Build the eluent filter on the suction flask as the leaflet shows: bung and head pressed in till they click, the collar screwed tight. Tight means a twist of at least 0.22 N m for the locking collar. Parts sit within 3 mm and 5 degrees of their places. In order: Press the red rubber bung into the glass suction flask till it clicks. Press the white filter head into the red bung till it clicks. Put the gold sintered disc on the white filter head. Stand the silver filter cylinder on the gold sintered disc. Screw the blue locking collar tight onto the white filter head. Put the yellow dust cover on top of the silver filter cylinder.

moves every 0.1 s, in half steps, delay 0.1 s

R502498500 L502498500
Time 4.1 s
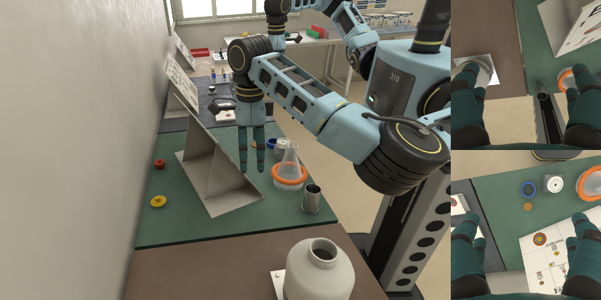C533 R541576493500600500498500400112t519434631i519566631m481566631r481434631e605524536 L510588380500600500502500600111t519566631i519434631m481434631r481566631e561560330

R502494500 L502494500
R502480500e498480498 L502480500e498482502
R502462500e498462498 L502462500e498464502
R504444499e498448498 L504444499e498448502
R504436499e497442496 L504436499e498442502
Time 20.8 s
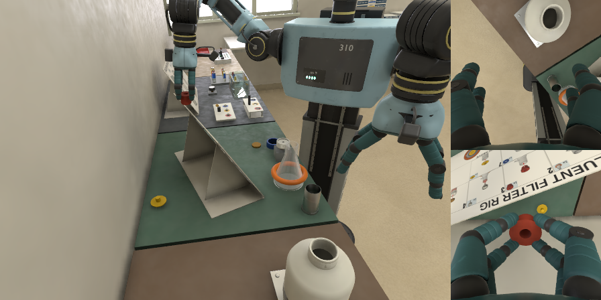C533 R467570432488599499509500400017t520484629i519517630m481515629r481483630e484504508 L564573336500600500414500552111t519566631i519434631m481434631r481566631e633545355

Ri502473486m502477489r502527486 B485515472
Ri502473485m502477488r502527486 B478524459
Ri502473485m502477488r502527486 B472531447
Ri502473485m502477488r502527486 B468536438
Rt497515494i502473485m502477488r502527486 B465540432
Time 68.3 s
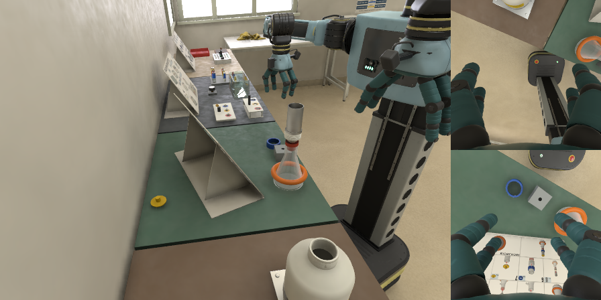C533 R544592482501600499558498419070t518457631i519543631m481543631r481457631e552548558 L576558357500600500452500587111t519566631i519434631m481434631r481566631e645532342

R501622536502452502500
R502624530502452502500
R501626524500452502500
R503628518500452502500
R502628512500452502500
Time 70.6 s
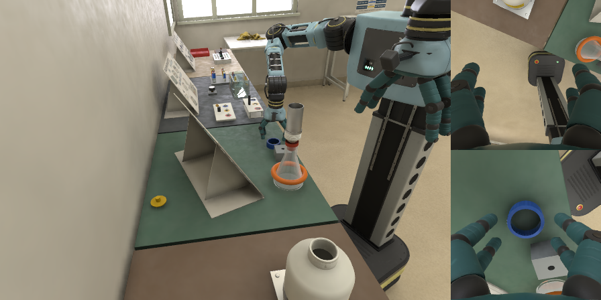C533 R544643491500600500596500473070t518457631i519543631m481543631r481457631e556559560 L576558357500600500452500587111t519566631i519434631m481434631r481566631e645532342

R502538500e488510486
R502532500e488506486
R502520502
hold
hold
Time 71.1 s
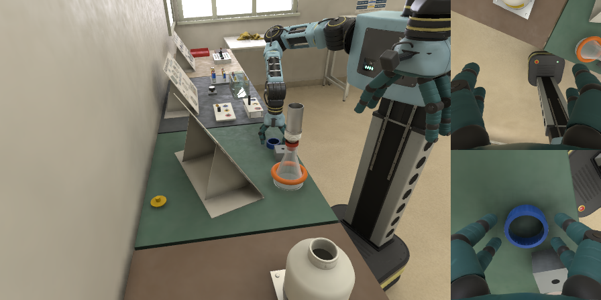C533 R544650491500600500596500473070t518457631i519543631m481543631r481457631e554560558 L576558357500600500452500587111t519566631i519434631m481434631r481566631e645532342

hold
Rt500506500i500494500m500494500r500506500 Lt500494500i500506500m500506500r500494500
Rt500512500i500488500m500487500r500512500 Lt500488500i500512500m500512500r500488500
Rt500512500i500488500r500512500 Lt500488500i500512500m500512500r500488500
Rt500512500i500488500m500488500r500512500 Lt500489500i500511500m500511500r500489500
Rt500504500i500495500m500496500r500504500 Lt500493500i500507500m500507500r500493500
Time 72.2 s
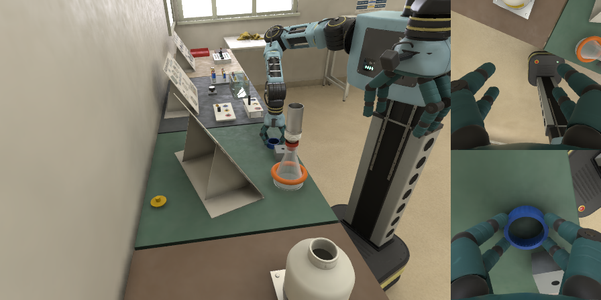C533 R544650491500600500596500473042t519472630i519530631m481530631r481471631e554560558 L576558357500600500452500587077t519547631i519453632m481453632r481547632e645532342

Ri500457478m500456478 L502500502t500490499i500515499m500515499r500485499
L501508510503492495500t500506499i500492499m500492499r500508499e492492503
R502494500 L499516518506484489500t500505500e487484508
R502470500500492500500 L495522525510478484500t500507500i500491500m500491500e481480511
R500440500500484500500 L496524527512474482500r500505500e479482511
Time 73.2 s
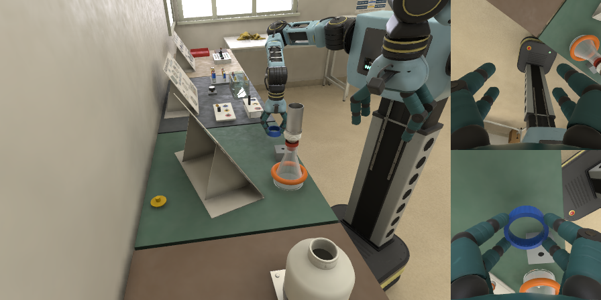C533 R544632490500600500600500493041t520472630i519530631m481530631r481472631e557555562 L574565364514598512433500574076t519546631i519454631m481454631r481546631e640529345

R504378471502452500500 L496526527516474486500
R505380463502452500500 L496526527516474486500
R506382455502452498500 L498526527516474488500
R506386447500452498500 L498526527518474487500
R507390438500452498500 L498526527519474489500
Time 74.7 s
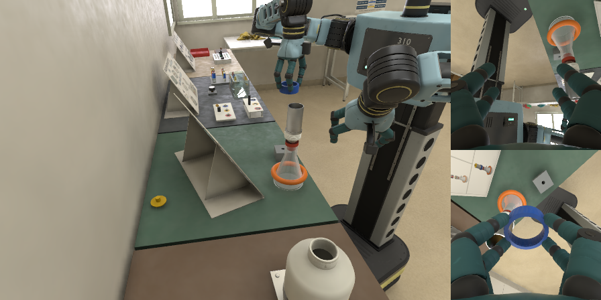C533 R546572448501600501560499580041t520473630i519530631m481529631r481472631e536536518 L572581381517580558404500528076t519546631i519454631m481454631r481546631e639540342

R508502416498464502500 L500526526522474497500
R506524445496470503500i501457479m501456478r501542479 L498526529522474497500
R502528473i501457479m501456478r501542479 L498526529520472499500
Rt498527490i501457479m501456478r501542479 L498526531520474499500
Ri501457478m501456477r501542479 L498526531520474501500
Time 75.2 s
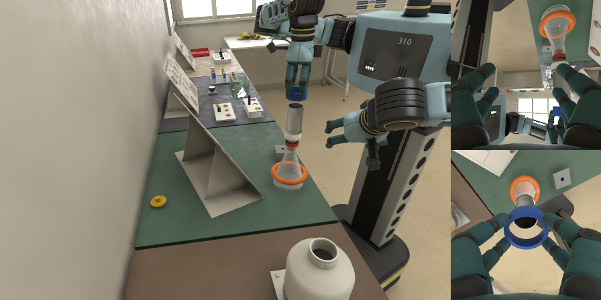C533 R547571429500600501535499594041t520473630i519530631m481529631r481472631e536534503 L571587387505568573400500508076t519546631i519454631m481454631r481546631e644546340

Ri501457478m501456477r501542479 L498526529522474501500
Rt499527490i501457478m501457478r501542479 L500526528522472501500
Ri501457479m501457478r502542479 L500528526523472503500
Ri502457479m502457478r502542479 L500528528523472503500
Ri502457479m502456478r502542479 L498528529521474503500
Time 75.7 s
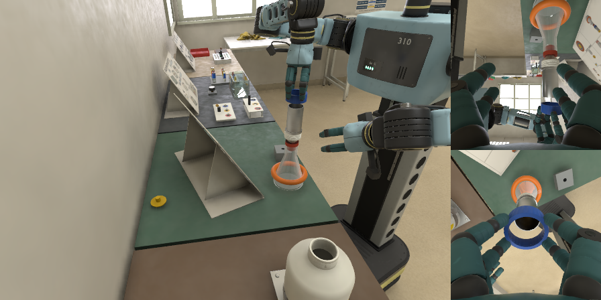C533 R547572429500600500534500594041t519472630i519529631m481529631r481472631e536535503 L570592393490556582401500488076t519546631i519454631m481454631r481546631e651551339

Ri502457479m502456478r502542479 L498526529521474505500
Ri502457478m502457478r502542479 L500528528521474505500
Ri502457478m502457478r502542479 L500528528521472507500
Ri502457478m502457478r502542479 L500528528519472507500
Ri502457478m502456477r502542479 L500528528520474509500
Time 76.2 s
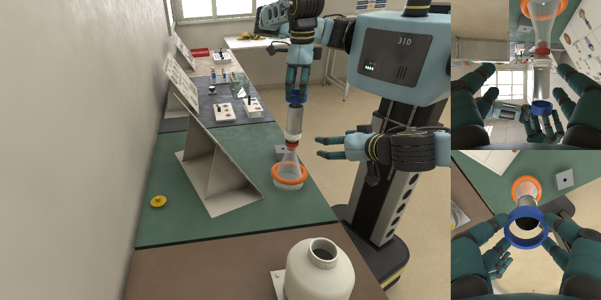C533 R547572429500600500534500594041t519472630i519529631m481529631r481472631e536535503 L569598399472542586405500470076t519546631i519454631m481454631r481546631e658557339

Ri502457478m502456477r502542479 L500528528520474509500
Ri502457478m502457478r502542479 L500528528520474509500
R502500502i502457478m502457478r502542479 L498528529520474509500
Ri502457478m502457478r502542479 L500530528520474511500
Ri502457478m502457478r502542479 L500530528518472512500
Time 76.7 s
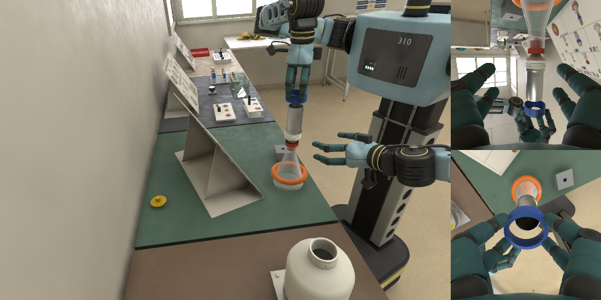C533 R547572429500600500534500594041t519472630i519529631m481529631r481472631e536535503 L568604404454528584412500452076t519546631i519454631m481454631r481546631e663562340

Ri502457478m502457478r502542479 L500530528518472512500
Ri502457478m502457478r502542479 L500530528516472512500
Ri502457478m502457478r502542479 L500532526516474514500
Ri502457478m502457478r502542479 L499534524516474514500
Ri502457479m502457478r502542479 L499534522516474514500
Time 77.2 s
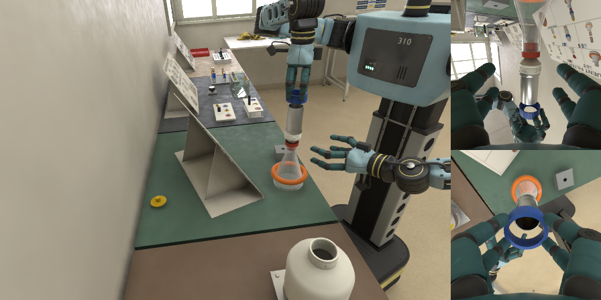C533 R547572429500600500534500594041t519472630i519529631m481529631r481472631e536535502 L567610410437512576423500436076t519546631i519454631m481454631r481546631e667572343

Ri502457479m502457478r502542479 L501532520514474514500
Ri502457479m502457478r502542479 L502524514510480511500
Ri502457478m502457477r502542478
Ri502457478m502457477r502542478
Ri502457479m502457478r502542479 L500500502
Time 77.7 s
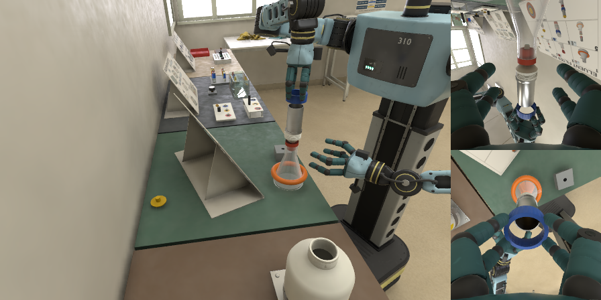C533 R547572429500600500534500594041t519472630i519529631m481529631r481472631e536535502 L567615413425500567433500425076t519546631i519454631m481454631r481546631e672583349

Ri502457478m502457478r502542479
Ri502457478m502457478r502542479
Ri502457478m502457477r502542479
Ri502457479m502457478r502542479
R501498504i502457479m502457478r502542479
Ri502457478m502457477r503542479
Ri503457478m502457477r503542479
R503498504i503457478m503457477r503542479
Ri503457478m503457477r503542479
Ri503457478m503457477r503542479
Ri503457478m503457477r503542479
R503508504i503457478m503457477r503542479 L490498512
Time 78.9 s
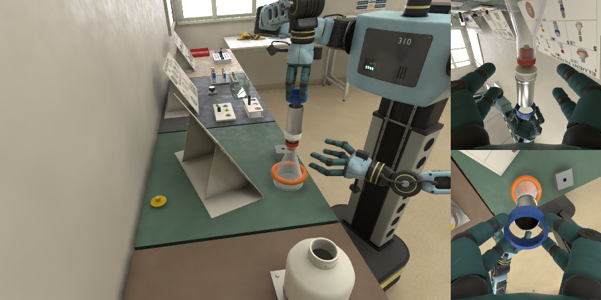C533 R547572429500600500534500594041t519472630i519529631m481529631r481472631e536535503 L567615413425500566434500425076t519546631i519454631m481454631r481546631e672583349

R503524504i503457478m503457477r503542479 L472498528
R503536504i503457479m503457478r503542479 L454498543
R501542504i503457479m503457478r503542479 L441498551
R501542504i503457478m503457477r503542479 L439498553
R503542504i503457478m503457477r503542479 L443498553
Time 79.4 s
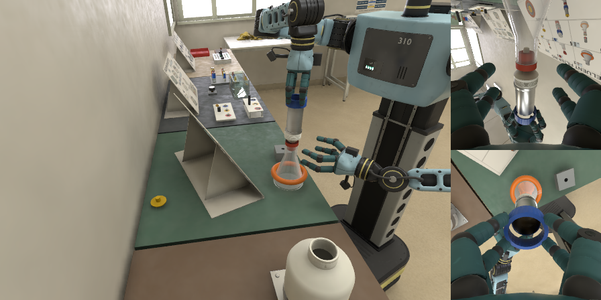C533 R548577429500600500534500594041t519472630i519529631m481529631r481472631e535537503 L560615418425499566434500425076t519546631i519454631m481454631r481546631e666588351

R503550504i503457478m503457477r503542479 L450498548
R502564502i503457478m503457477r503542478 L454498543
R502574502i503457478m503457477r503542479e496532503 L465500535
R502576502i503457478m503457477r503542479e497532505
R503566504i503457478m503457477r503542479e498522502
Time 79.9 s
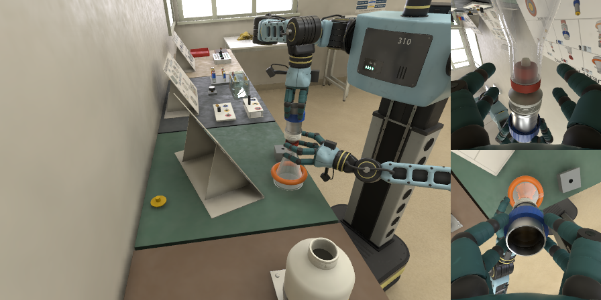C533 R548589429500600500534500594041t519472630i519529631m481529631r481472631e535543504 L549615428425499566434500425076t519546631i519454631m481454631r481546631e655594356

R503550504i503457478m503457477r503542479e499518504 L501498504
R502532502t498527491i503457478m503457477r503542479
R502516502i503457478m503457477r503542479
Ri503457478m503457477r503542478
Ri503457478m503457477r503542478
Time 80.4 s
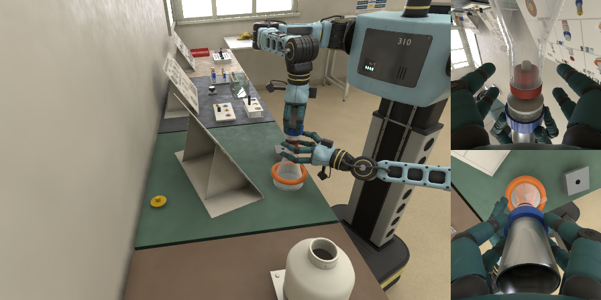C533 R548599429500600500534500594041t519472630i519529631m481529631r481471631e534546505 L548615429425500566434500425076t519546631i519454631m481454631r481546631e654595356

Ri503457478m503457477r503542478
Ri503457479m503457478r503542479
Ri503457479m503457478r503542479
Ri503457478m503457477r503542478
Ri503457478m503457477r503542478
Ri503457478m503457477r503542478 L502500500
Ri503457479m503457478r503542479
Ri503457479m503457478r503542479
Ri503457478m503457477r503542478
Ri503457478m503457477r503542478
Ri503457478m503457477r504542478
Rt499525491i504460481m504459480r504539481 Lt500495500i500504500m500504500r500495500
Rt499522494i504464485m504464484r504535485
Rt499519494i504468487m504467486r504532487 Lt500495500i500504500m500504500r500495500
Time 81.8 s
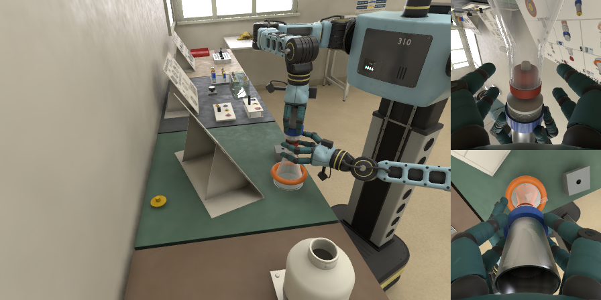C533 R548599429500600500534501594041t519472630i519529631m481529631r481471631e534546505 L548615428425500566434500425075t519545631i519454631m481454631r481546631e654595356

Rt498518495i504470489m504469488r504529489 Lt500495500i500504500m500504500r500495500
Rt499517496i504472490m504471489r504528490 Lt500495500i500505500m500505500r500495500
Rt499516496i504474491m504473490r504527491 Lt500495500r500495500
Ri504475492m504474491r504526492 Lt500495500i500505500m500505500r500495500
Rt499515497i504476492m504475491r504525492 Lt500495500i500505500m500505500r500495500
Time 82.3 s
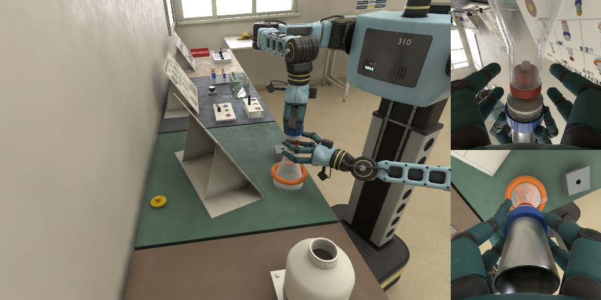C533 R548599429500600500534501594042t519471630i519529631m481529630r481471631e534546505 L548615428425500566434500425059t519537631i519461631m481461631r481538631e654595356

Ri504476492m504475491r504524492 Lt500495500i500505500m500505500r500495500
Ri504476493m504475492r505524493 Lt500495500i500505500m500505500r500495500
Rt499515497i505477493m504476492r505524493 Lt500495500i500505500m500505500r500495500
Ri505477493m504476492r505524493 Lt500495500i500505500m500505500r500495500
Ri505478493m505477492r505524493 Lt500495500i500505500m500505500r500495500
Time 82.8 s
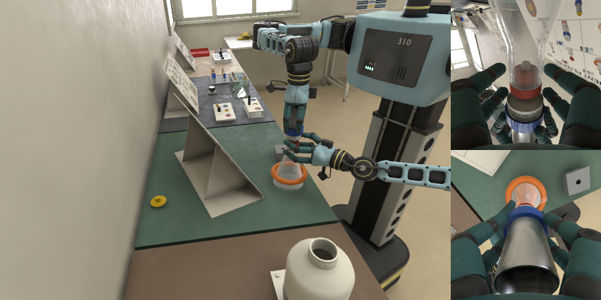C533 R548599429500600500534501594043t519470631i519529631m481529630r481470631e534546505 L548615428425500566434500425045t519529631i519468631m481468631r481531631e654595356

Ri505478493m505477492r505524493 Lt500495500i500505500m500505500r500495500
Ri505478494m505477493r505524493 Lt500499500i500506500m500501500r500495500
Ri505478493m505477493r505524493 Lt500501500i500506500r500500499
R503502504502506500500t499514497i505478493m505477493r505524493 Lt500496499i500505499m500506499r500495499
R500502502502544498500i505478493m505477493r505524493 Lt500489497i500513496m500516496r500485496
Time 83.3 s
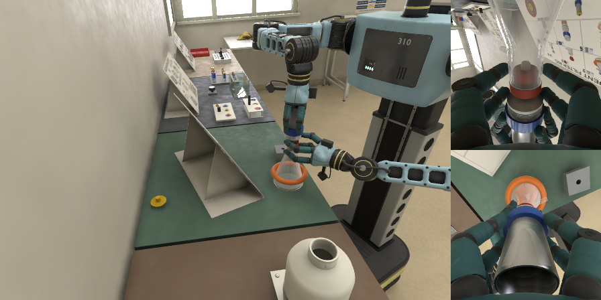C533 R548599429500600500534501594043t519470631i519529631m481529630r481470631e534546505 L548615428425500566434500425038t519527631i519473632m481469632r481529631e654595356

R500502502500588498500i505478493m505477493r505524493 Lt500483495i500522493m500524493r500476493
R500502502500622500500i505478494m505477493r505524493 Lt500482494i500525491m500526491r500474491
R503502504500636500500i505478494m505477493r505523493e500498500 Lm500525492
R502502502502640500500i505478493m505477493r505523493 Lt500484495
R502502502502642498500i505478493m505477493r505524493
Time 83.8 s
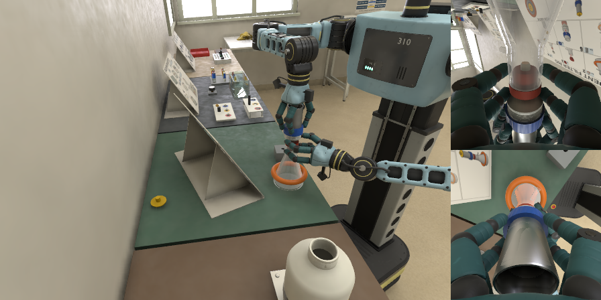C533 R548599429500600500586500551043t519470631i519529631m481529630r481470631e534547505 L548615429425500566434500425034t518524630i519474631m481472631r481525631e654595356

R502502502500642498500i505478494m505477493r505524493e500498500
R503502504500642500500i505478494m505477493r505524493
R503502504500642500500i505478494m505477493r505523493
R502502502502642500500i505478493m505477493r505524493e500496500
R502502502502642498500t499515497i505478494m505477493r505524493
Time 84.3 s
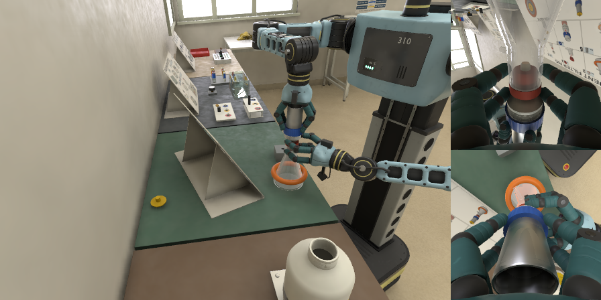C533 R548599429500600500593500463043t519470631i519529631m481529630r481470631e534546505 L548615429425500566434500425034t518524630i519474631m481472631r481525631e654595356

R500502502500642498500i505478494m505477493r505524493
R503502504500642500500i505478494m505477493r505523493e500498500
R503502504500642500500i505478493m505477493r505523493
R503502504500642500500i505478493m505477493r505523493e500492502
R502502502500642500500i505478493m505476493r505523493
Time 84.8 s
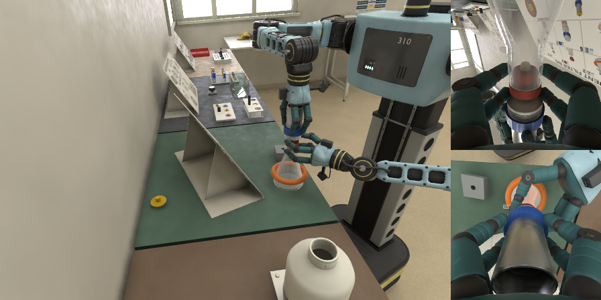C533 R548599429500600500518500402043t519471631i519529631m481529630r481470631e534545505 L548615429425500566434500425034t518524630i519474631m481472631r481525631e654595356

R503502504500642498500i505478493m505476493r505523493
R503502504500642498500i505478493m505476493r505523493
R503502504500642500500i505478493m505476493r505523493e500492502
R503502504502642500500i505477493m505476492r505523493
R502502502502642500500i505477493m505476492r505523493
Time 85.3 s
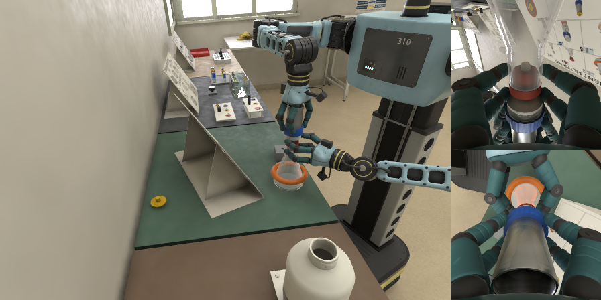C533 R548599429500600500419500441043t519471631i519530630m481529630r481471631e534544505 L548615429425500566434500425034t518524630i519474631m481472631r481525631e654595356

R502502502500642500500i505477493m505476492r505523493
R503502504500642500500i505477493m505476492r505523493
R503502504500642500500i505477493m505476492r505523493e500492502
R503502504500642500500i505477493m505476492r505523493
R502502502500636500500i505477493m505477492r505523493
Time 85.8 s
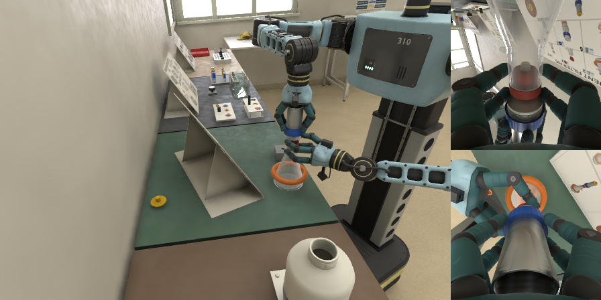C533 R548600429500600500407500537043t519471631i519529630m481529630r481470631e534543505 L548616429425500566434500425034t518524630i519474631m481472631r481525631e654595356

R502502502500598500500i505478493m505477493r505523493
Ri505478493m505477493r505523493
Ri505478493m505477493r505523493
Ri505478493m505477493r505523493
Ri505478494m505477493r505523493
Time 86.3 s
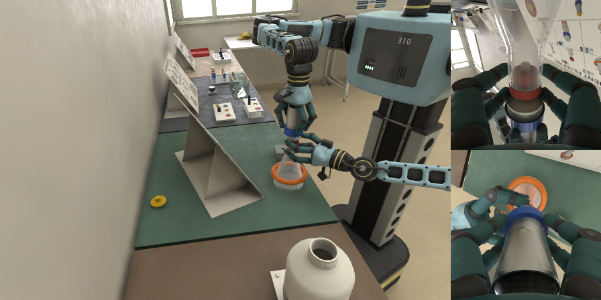C533 R548600429500600499439500579043t519471631i519529630m481529630r481470631e534542505 L548616429425500566434500425034t518524630i519474631m481472631r481525631e654595356

R503500504502502500500i505478493m505477493r505523493
Ri505478493m505477493r505523493
Ri505478493m505477493r505523493
Rt499507499i503488498m503488498r503512498
R503496504t500501500i500500501m500501500r500501500
R503494504t500498500i500502500m500502500r500498500
Rt500496500i500504500m500504500r500496500
